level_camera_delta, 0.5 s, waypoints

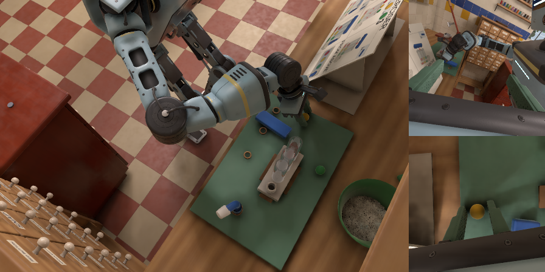R 206 841 430, 40 90 -18, -40 -1 -92, 36. L 289 564 857, -57 7 -82, -82 -18 55, 110. Base. Camera 1674, -10 91 41, 99 11 0

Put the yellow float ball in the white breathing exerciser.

R498498501500500500464 B500500500
